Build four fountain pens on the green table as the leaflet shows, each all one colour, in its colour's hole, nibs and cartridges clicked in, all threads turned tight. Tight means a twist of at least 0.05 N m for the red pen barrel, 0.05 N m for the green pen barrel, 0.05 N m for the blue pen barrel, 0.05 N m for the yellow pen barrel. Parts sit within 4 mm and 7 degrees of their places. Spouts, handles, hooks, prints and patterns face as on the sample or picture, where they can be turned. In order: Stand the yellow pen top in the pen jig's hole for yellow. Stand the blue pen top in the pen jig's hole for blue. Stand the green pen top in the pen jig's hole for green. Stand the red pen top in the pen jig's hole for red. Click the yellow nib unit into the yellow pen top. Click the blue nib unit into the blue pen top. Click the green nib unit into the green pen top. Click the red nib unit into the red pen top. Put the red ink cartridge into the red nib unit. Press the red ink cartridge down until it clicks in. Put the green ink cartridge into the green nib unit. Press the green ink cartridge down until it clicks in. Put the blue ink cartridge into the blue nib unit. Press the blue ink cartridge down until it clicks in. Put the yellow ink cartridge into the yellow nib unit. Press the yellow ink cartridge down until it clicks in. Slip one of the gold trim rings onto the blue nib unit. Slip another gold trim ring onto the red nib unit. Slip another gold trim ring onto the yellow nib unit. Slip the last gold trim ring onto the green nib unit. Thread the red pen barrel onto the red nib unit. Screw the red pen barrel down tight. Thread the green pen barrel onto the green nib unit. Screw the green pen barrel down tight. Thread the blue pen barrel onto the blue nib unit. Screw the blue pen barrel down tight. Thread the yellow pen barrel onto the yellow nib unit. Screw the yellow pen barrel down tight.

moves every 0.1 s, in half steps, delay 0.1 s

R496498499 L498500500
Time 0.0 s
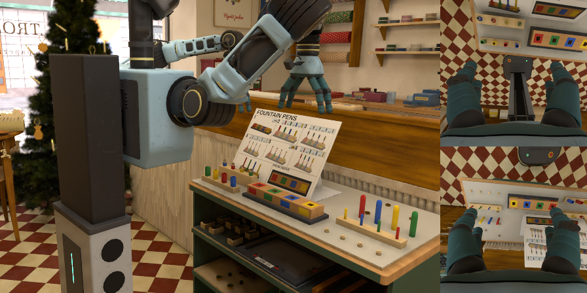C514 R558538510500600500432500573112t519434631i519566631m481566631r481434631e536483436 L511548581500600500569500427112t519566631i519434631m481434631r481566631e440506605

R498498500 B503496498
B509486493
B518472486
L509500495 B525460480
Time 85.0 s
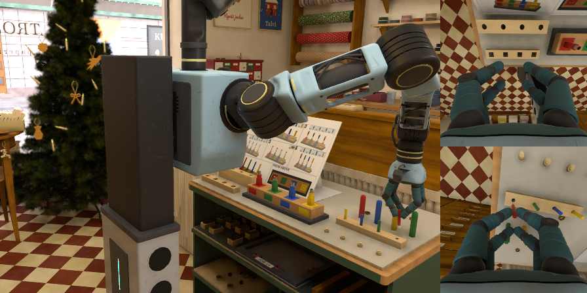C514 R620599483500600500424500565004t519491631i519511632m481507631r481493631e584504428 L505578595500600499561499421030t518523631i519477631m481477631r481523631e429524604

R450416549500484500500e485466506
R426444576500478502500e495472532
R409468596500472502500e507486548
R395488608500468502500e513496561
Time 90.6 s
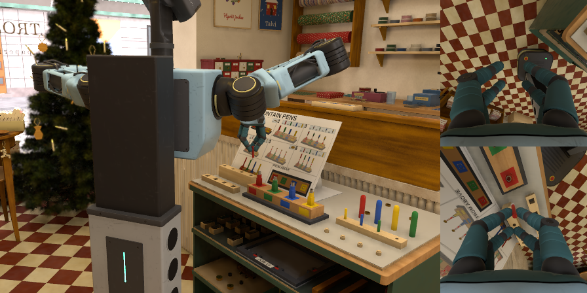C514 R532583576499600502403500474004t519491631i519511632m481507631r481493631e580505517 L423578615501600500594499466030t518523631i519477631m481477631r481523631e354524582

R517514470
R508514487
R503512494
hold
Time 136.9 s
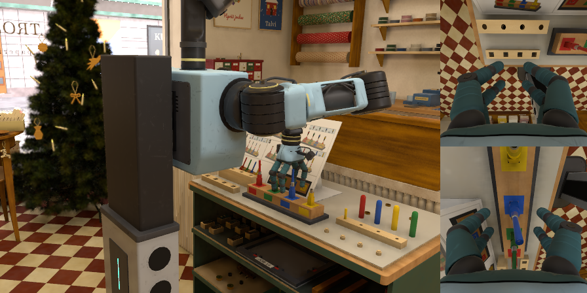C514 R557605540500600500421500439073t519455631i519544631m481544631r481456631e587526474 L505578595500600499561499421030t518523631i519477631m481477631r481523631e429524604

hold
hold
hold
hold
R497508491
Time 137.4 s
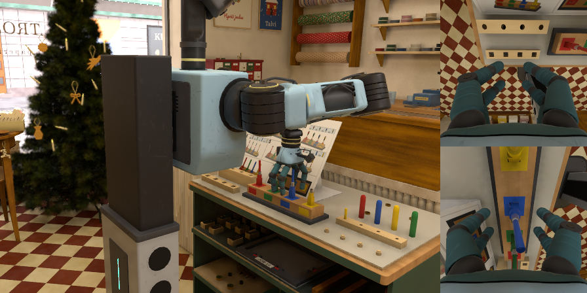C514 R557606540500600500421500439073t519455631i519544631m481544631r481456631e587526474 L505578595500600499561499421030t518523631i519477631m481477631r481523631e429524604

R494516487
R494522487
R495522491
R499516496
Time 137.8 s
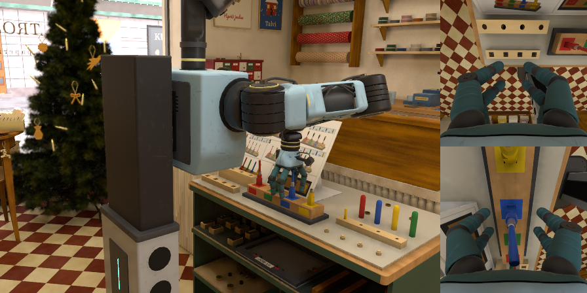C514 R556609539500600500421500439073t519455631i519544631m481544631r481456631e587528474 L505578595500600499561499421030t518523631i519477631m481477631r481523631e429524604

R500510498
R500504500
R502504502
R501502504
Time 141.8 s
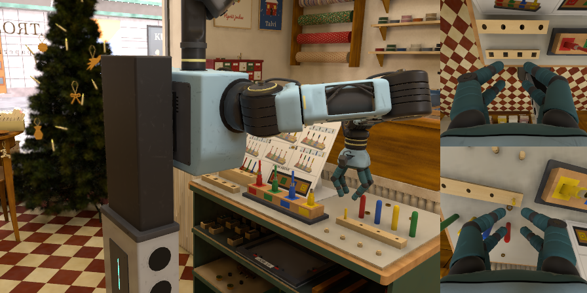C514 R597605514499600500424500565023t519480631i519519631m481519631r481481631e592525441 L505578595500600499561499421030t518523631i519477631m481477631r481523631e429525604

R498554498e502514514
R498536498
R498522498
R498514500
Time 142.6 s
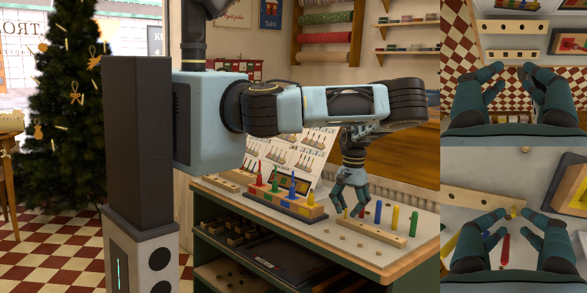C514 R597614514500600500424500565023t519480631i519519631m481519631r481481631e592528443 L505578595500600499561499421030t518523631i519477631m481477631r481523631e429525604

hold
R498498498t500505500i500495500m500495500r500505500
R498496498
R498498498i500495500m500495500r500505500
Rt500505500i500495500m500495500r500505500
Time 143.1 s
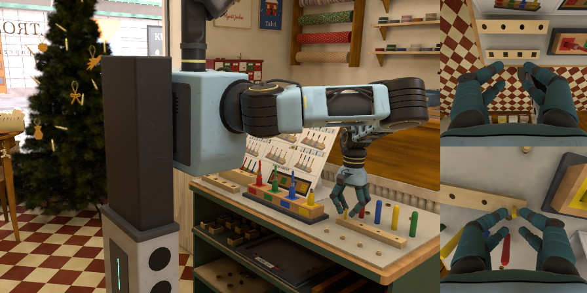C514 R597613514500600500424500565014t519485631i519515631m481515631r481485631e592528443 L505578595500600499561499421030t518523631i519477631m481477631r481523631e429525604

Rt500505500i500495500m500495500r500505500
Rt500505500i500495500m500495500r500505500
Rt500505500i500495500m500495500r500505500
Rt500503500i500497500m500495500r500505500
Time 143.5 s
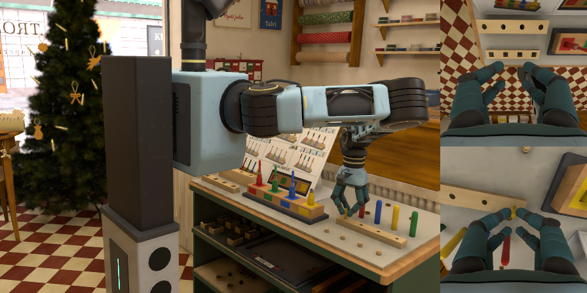C514 R597614514500600500424500565006t519489631i519511631m481511631r481490631e592528443 L505578595500600499561499421030t518523631i519477631m481477631r481523631e429525604

Rt500499500i500500499m500495500r500505500
Rt500502499i500496498m500498499r500502499
R498496498t500503499i500495498
R498490498r500501499
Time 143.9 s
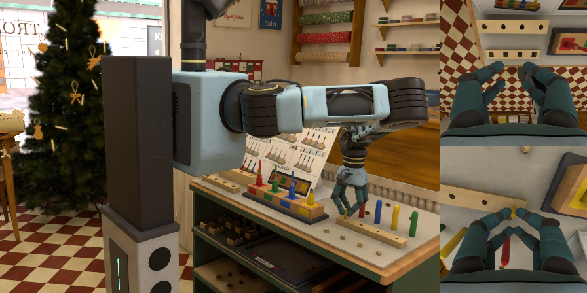C514 R597614514500600500424500565004t519490631i519511631m481507631r481493631e592528443 L505578595500600499561499421030t518523631i519477631m481477631r481523631e429525604

R498486498i500496499m500499499
R498486498
R498490498
R500494500
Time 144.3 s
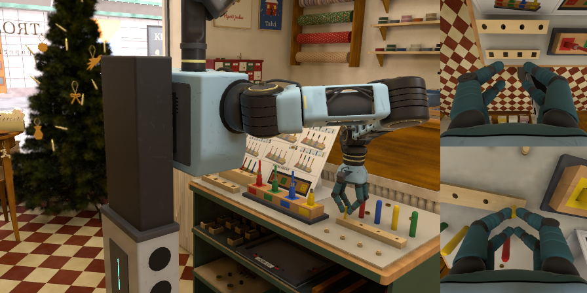C514 R597612513500600500424500565004t519491631i519511631m481507630r481493631e592527443 L505578595500600499561499421030t518523631i519477631m481477631r481523631e429525604

R500496500
hold
hold
R498486498
R498468498
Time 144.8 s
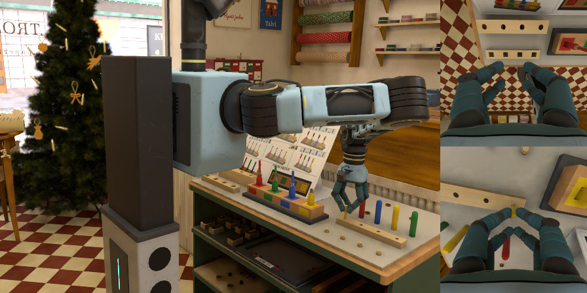C514 R597611514500600500424500565004t519491631i519511631m481507630r481493631e592527443 L505578595500600499561499421030t518523631i519477631m481477631r481523631e429525604

R498436498
R498410500
R491390503500492500500
R478386509498480500500
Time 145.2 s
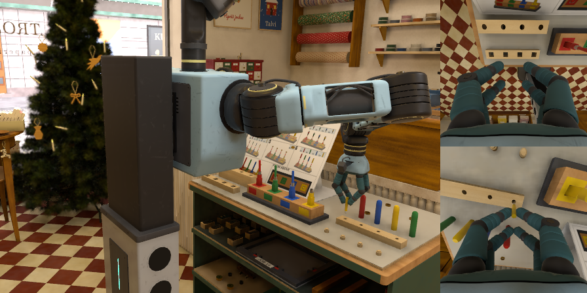C514 R597600514500600501424500565004t519491631i519511631m481507630r481493631e591522440 L505578595500600499561499421030t518523631i519477631m481477631r481523631e429525604

R455400519498456500500
R428422534498432500500
R404454544500406502500e499476548
R389478550500390502500e499480563
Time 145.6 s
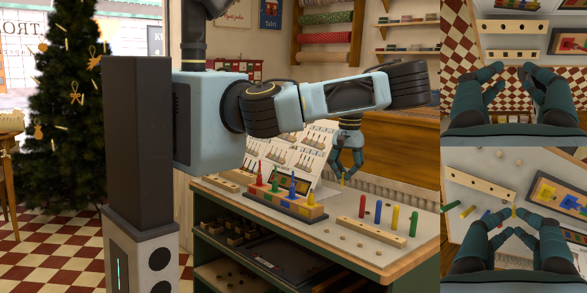C514 R589584518501600500409501542004t519491631i519511631m481507630r481493631e591517443 L505578595500600499561499421030t518523631i519477631m481477631r481523631e429525604

R394496545500396502500
R410502535500412500500
R442510520502444500500
R468514509502468500500
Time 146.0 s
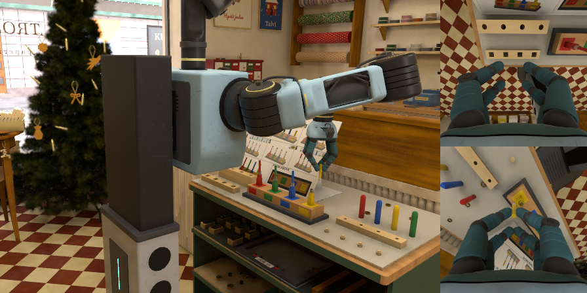C514 R572583525501600500401500486004t519491631i519511631m481507630r481493631e590515453 L505578595500600499561499421030t518523631i519477631m481477631r481523631e429524604

R488516500
R494512497
R498506498500498502500
hold
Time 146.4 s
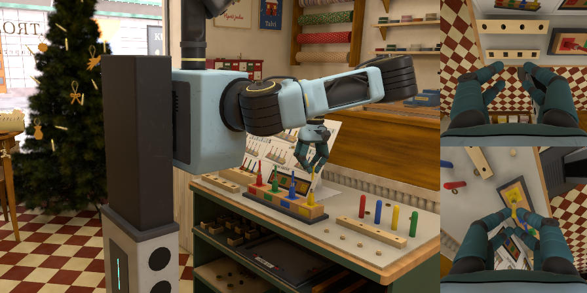C514 R570586526500600500403500477004t519491631i519511631m481507630r481493631e590516454 L505578595500600499561499421030t518523631i519477631m481477631r481523631e429524604

hold
R498500498
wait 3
R498506498500500498500t500506498i500491497m500494498r500506498
R498512500501500496500t500506497i500490496m500493497r500507497
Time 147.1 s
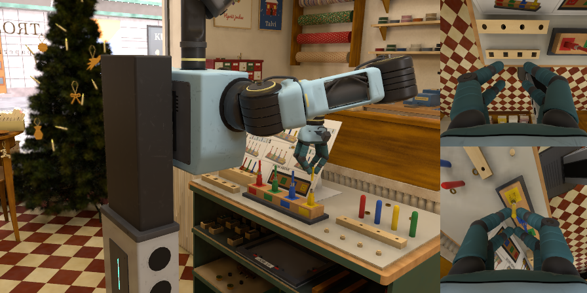C514 R570586526499600500403499476004t519491631i519511631m481507630r481493631e590517454 L505578595500600499561499421030t518523631i519477631m481477631r481523631e429524604

R498520500t500506497
R500522500
R500522498
R501518496
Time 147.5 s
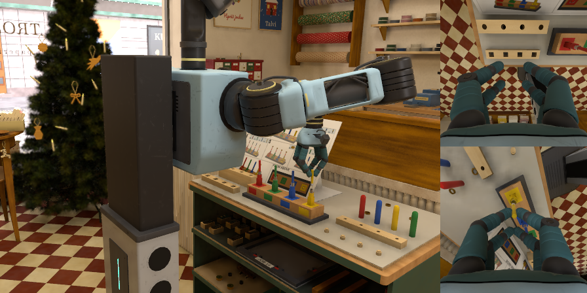C514 R569589526501600500403501476003t519491631i519510631m481506630r481494630e591518455 L505578595500600499561499421030t518523631i519477631m481477631r481523631e429524604

R499514496
R498510498
hold
hold
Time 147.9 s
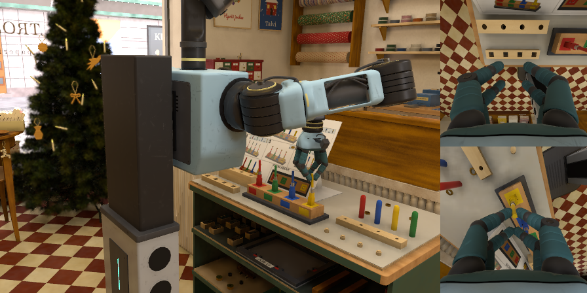C514 R569591526501600500403501476003t519492630i519510631m481506630r481494630e591519455 L505578595500600499561499421030t518523631i519477631m481477631r481523631e429524604

R500502498
hold
hold
R501502496502486500500t500509496i500484493m500488494r500512494
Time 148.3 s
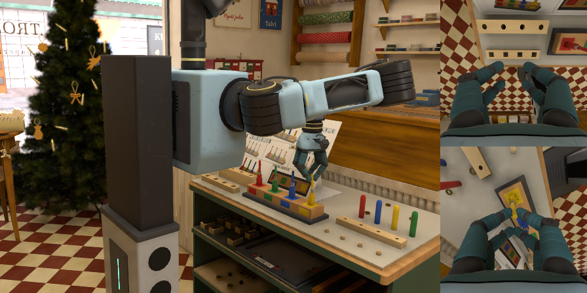C514 R570592526501600500403501476003t519492630i519510631m481506630r481494630e591519455 L505578595500600499561499421030t518523631i519477631m481477631r481523631e429524604

R501502496502470500500t500513494i500477488m500482490r500518489
R499504494502456500500t500514493i500476487m500481489r500519488
R495506493500452500500m500481489r500519489
R493508493500452500500
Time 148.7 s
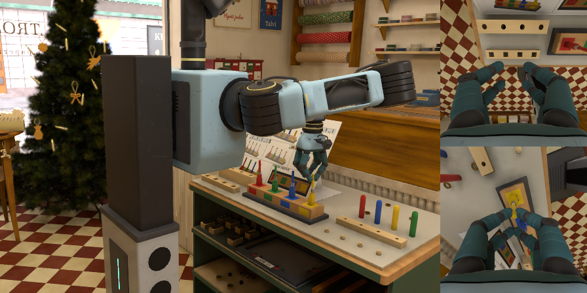C514 R569592526501600501408501461001t519492630i519510631m481506630r481495630e591519454 L505578595500600499561499421030t518523631i519477631m481477631r481523631e429524604

R493510493500452500500
R495510493500452500500
R495508493502454500500
R497506495502466500500
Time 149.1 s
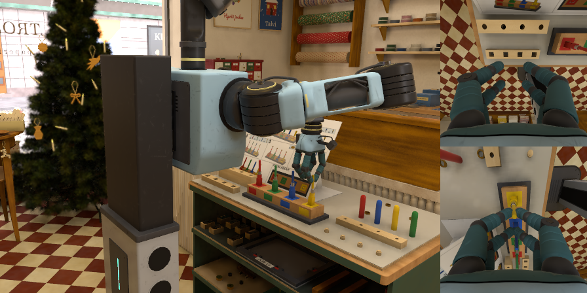C514 R568593525501600500422501437001t519492630i519510631m481506630r481495630e591520454 L505578595500600499561499421030t518523631i519477631m481477631r481523631e429524604

Re498496502
hold
hold
hold
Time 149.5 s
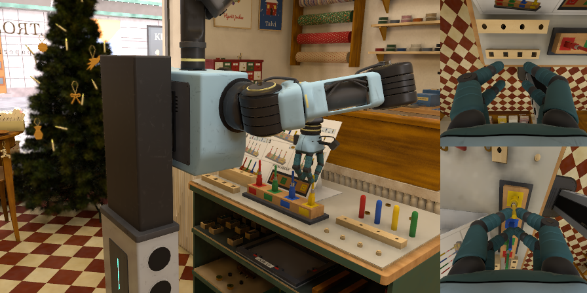C514 R568593525501600501430502429001t519492630i519509631m481506630r481495630e591519454 L505578595500600499561499421030t518523631i519477631m481477631r481523631e429525604

hold
R501502496t500507497i500488494m500490495r500510495
R501500496t501500500i500501500m500501500r500501500
Rt500498500i500502500m500502500r500498500
R500502498500500500500t500496500i500504500m500504500r500496500
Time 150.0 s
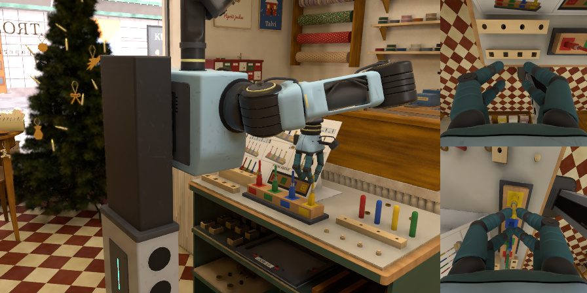C514 R568593525501600501430501429004t519491630i519511631m481507630r481494630e591519454 L505578595500600499561499421030t518523631i519477631m481477631r481523631e429525604

R498504498t499489500i500509500m500511500r500488500
R498506498500502500500t499476500i500523499m500523501r500476501
R498510498500504500500t500468501i500531500m500533501r500466501
R498516498500506500500i500525500m500527501
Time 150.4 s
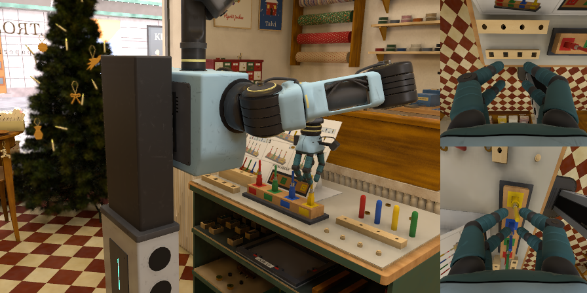C514 R568594525501600501430501429034t518475631i519525631m481521631r481479631e591520454 L505578595500600499561499421030t518523631i519477631m481477631r481523631e429525604

R498522500500508500500m500518500r500482500
R498528500500508500500
R500530500500508500500
R500530498500508500500
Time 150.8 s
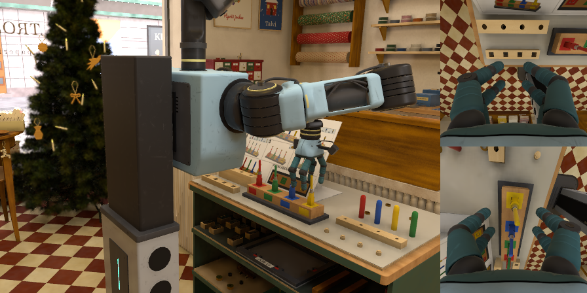C514 R568598525501600501427501432072t519456631i519544631m481543631r481457631e591522455 L505578595500600499561499421030t518523631i519477631m481477631r481523631e429525604

R500530498500510502500
R500530498500510500500
R498528500500508500500
R498524498500508500500
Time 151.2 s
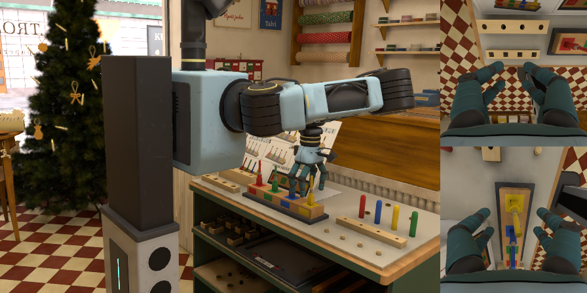C514 R568603525500600500423500436073t519455631i519545631m481544631r481456631e591524457 L505578595500600499561499421030t518523631i519477631m481477631r481523631e429525604

R498518498
R500512498
R498506498500502500500
hold
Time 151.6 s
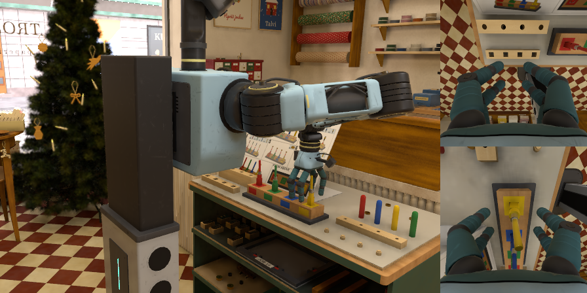C514 R568606525500600500421500438073t519455631i519545631m481544631r481456631e591525457 L505578595500600499561499421030t518523631i519477631m481477631r481523631e429525604

R498500498
hold
hold
R494508497
R491518495
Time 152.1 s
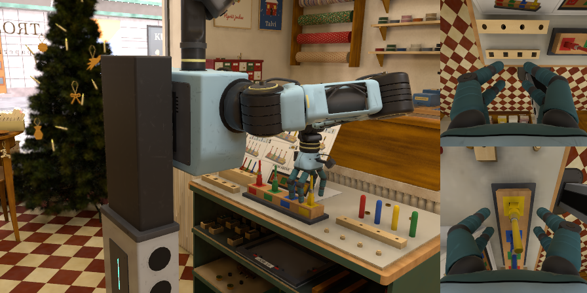C514 R568606525500600500421500439073t519455631i519545631m481544631r481456631e591526457 L505578595500600499561499421030t518523631i519477631m481477631r481523631e429525604

R491524495
R495522495
R499516496
hold
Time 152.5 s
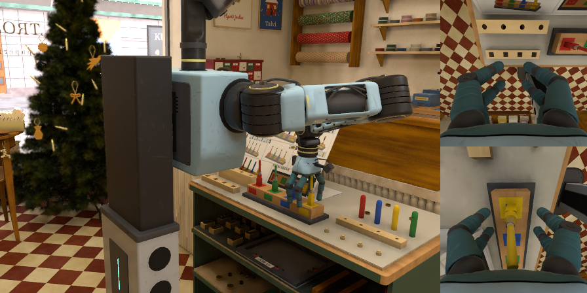C514 R567610525500600500421500439073t519455631i519545631m481544631r481456631e591527458 L505578595500600499561499421030t518523631i519477631m481477631r481523631e429525604

R504504499
R506504501
R506508501
R504512499
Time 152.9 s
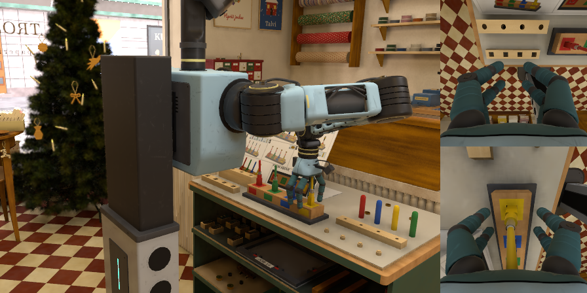C514 R567611525500600500421500439073t519455631i519545631m481544631r481456631e591528458 L505578595500600499561499421030t518523631i519477631m481477631r481523631e429525604

R502518498
R503522496
R503524496
R503522496502500502500
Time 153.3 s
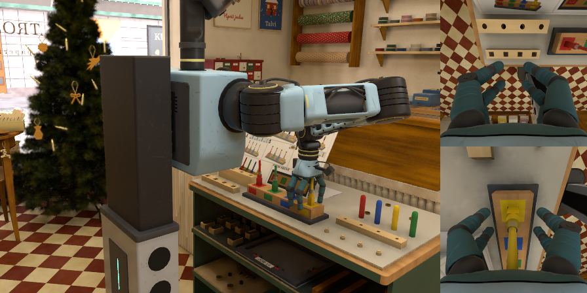C514 R568612525501600499421500439073t519455631i519545631m481544631r481456631e591529459 L505578595500600499561499421030t518523631i519477631m481477631r481523631e429525604

R501520496
hold
hold
R501492496t500506500i500495500m500495500r500505500
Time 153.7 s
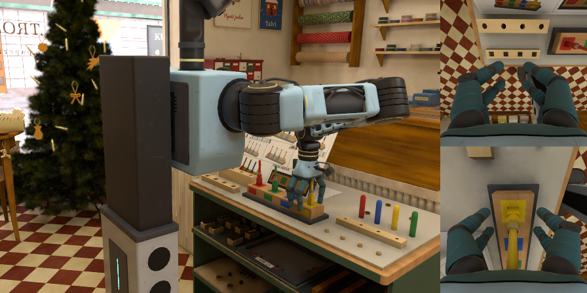C514 R568612525501600499421501439073t519455631i519545631m481544631r481456631e591529459 L504578595501600499561499421030t518523631i519477631m481477631r481523631e429525605

R500468498t500512500i500489500m500489500r500511500
R500454498i500489500m500489500
R498444498t500512500i500489500m500489500r500511500
R497432495t500512500i500488500m500488500r500512500
